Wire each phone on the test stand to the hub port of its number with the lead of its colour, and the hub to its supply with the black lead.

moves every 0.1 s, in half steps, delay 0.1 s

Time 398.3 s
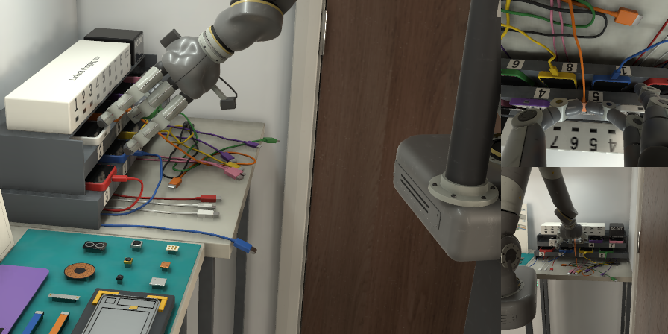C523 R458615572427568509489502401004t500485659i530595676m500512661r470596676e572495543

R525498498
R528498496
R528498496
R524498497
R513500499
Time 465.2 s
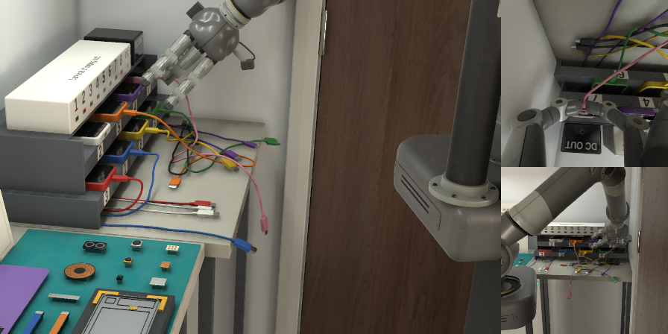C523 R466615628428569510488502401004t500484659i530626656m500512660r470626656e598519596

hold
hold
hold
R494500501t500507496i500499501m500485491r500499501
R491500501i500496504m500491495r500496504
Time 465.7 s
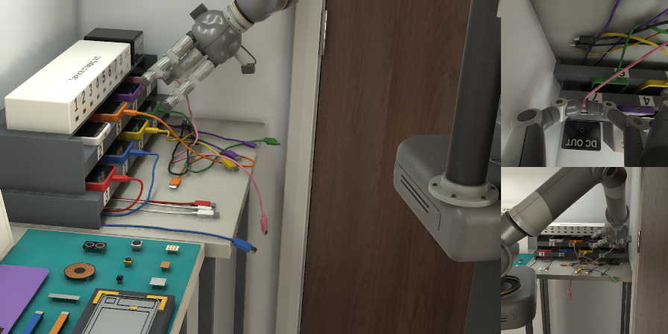C523 R466615628427568510488502401004t500484659i530626656m500512660r470626656e598520596

R487500501500498500500t500512493i500493506m500483490r500493506
R484500501t500517490i500493506m500477485r500493506
R482500502t500516490i500493506r500492506
R479500501i500492506r500492506
Ri500492506r500492506
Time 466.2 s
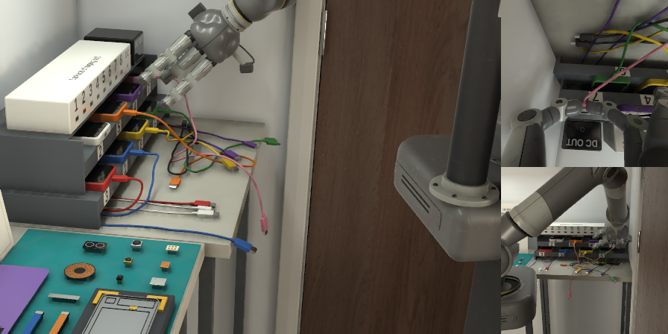C523 R464615628427568509489502401005t500485658i530618663m500512660r470617663e597520597

Ri500492506r500492505
Ri500492505r500492505
Ri500493505r500492505
Ri500496502r500492505
Ri500497502r500492505
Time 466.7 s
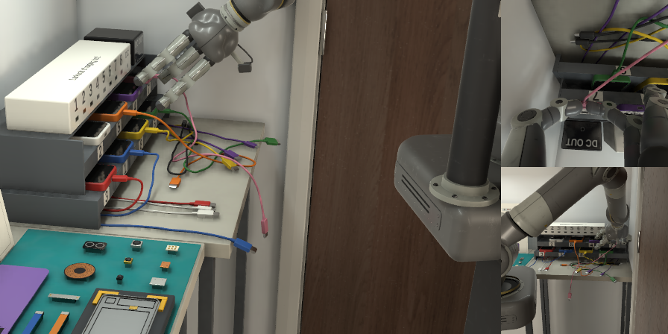C523 R464615628427568509489502401005t500485658i530607671m500512660r470605671e597520597

Ri500501499r500494503
hold
hold
Rr500498500
hold
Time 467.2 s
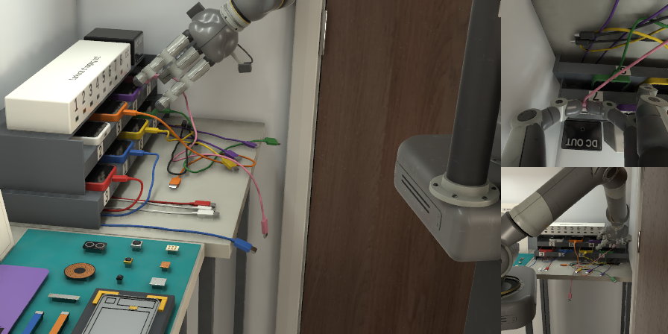C523 R464615628427568509489502401005t500485658i530603674m500512660r470596676e597520597

R490502499t500508495i500503498m500487493r500499500
R497500499t500500501i500501500m500499500r500502500
R502500499t500498500m500501500
Rt500497500m500503500r500501500
R504498500t500496500m500505500
R509492499t500496500i500506496m500505500r500507496
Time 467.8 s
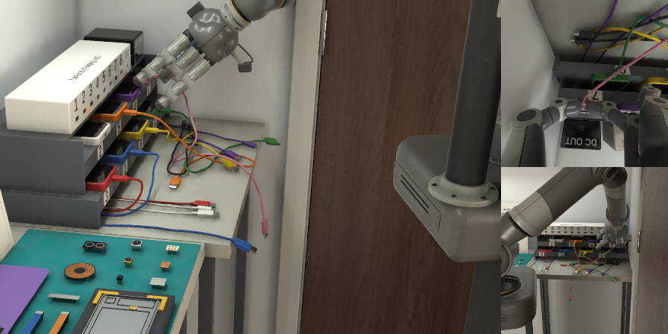C523 R464614628427568509489502401008t500483659i530603673m500513660r470598675e598520597

R513484499499500491500t500498499i500514491r500516491
R518476498499502479500r500520487
R524468492498508466500i500513491r500517488
R536462487493516455500i500509493r500509492e443436417
R552468481479536454500i500507494r500509492
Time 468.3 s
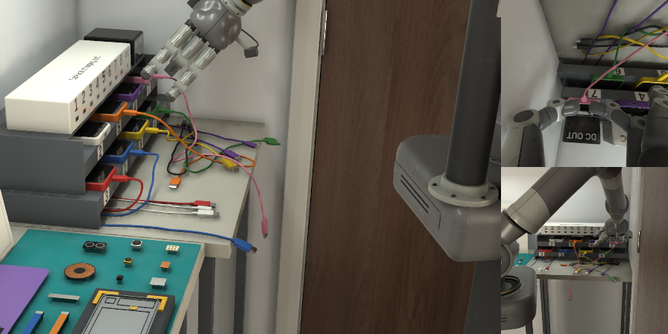C523 R470609627441580511486503401014t500480658i530618663m500518660r470616665e592509585

R569482478465562463500i500504496r500509492
R581498478458578474500i500503497r500507494
R579502476458586482500i500505496
R575506472461592487500i500505496r500505496
R567508472466594491500
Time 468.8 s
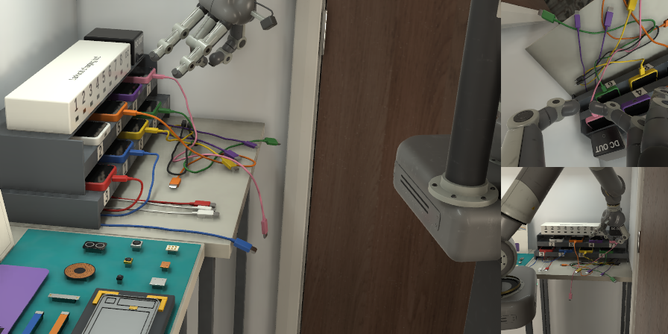C523 R490607621470595507428482433014t500480657i530622659m500518660r470622660e589500570

R562510471471594492500r500502498
R557514471478596490500
R547516470485592491500
R536518470492584491500
R531520474496578490500
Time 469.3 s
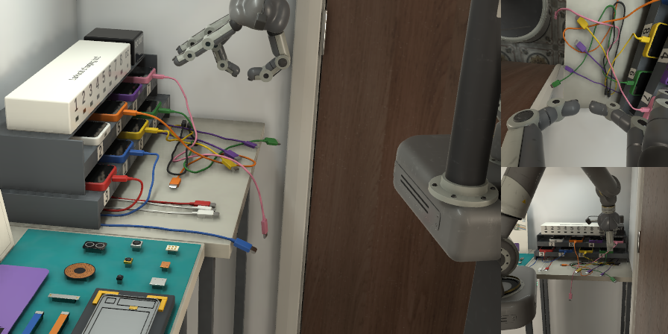C523 R505610613482598508404481519014t500480658i530623658m500518660r470625657e588494557

R526522477499576487500
R521522477500574486500
R517526478500576486500
R514530482499584487500
R509534485499592487500
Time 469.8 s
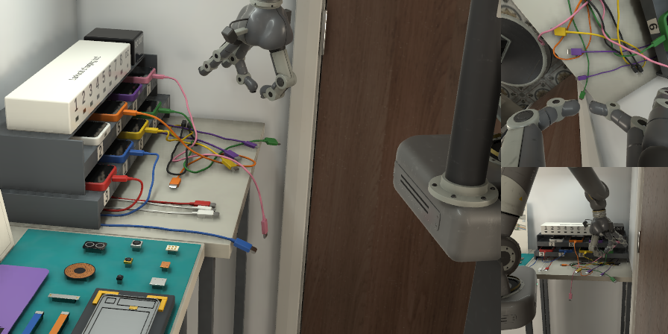C523 R512617607502599513441491580014t500480658i530623658m500518660r470625657e579495553

R505538490500596488500
R504536491499594491500
R503534493497588492500
R502530496499578494500
R502526496497566495500
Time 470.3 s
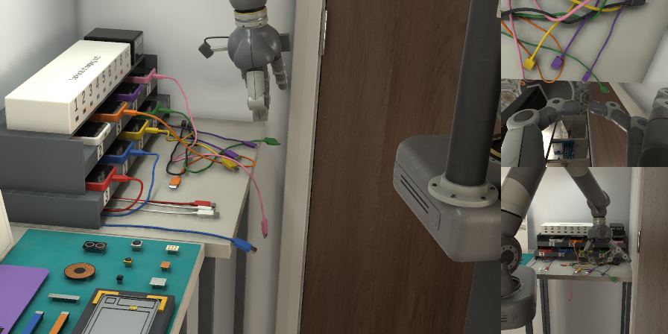C523 R514627604518598501524494597014t500480658i530623658m500518660r470625657e567503557

R502520496498554497500
R502516499499540498500
R501510497497526499500
R502504499
R503500501500502500500
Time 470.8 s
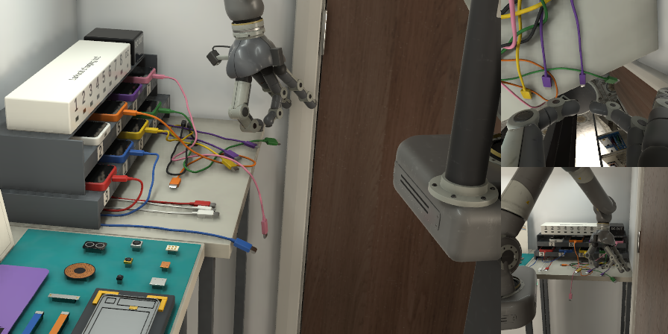C523 R514631603519598491561495579014t500480658i530623658m500518660r470625657e564506560

R500500500
hold
hold
hold
hold
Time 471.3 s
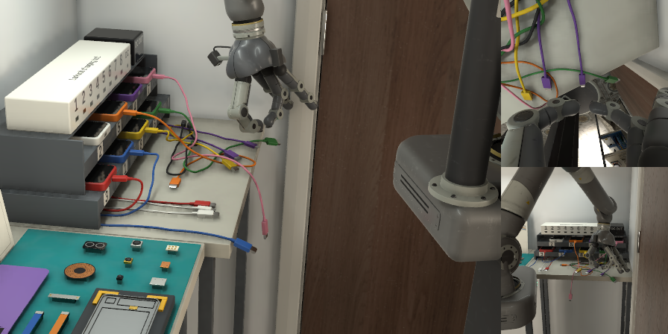C523 R514631603520598491561495579014t500480658i530623658m500518660r470625657e564506560

R490506506
R478514514
R473524517
R476526518500498500500
R486528511
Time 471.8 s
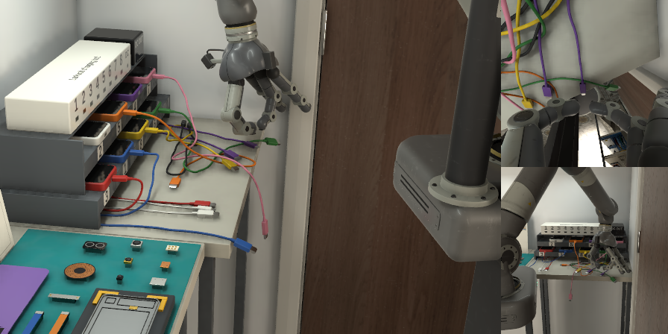C523 R510635606520598491561495579014t500480658i530623658m500518660r470625657e559511563

R495528503
R498522501
R500516500
R500508500
hold
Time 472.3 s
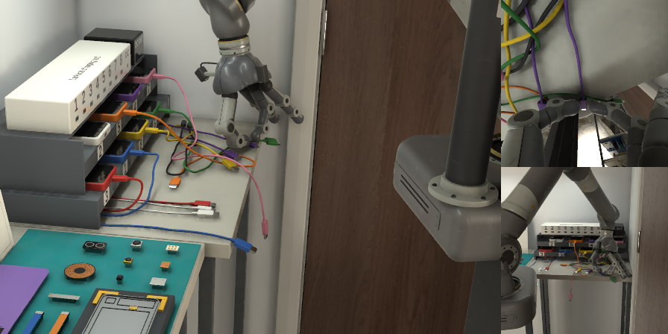C523 R508641607520598491560495580014t500480658i530623658m500518660r470625657e556514565

R493500504500502500500
R486500509500504500500
R481500512500506500500
R480500510500508500500
R480500510500510500500
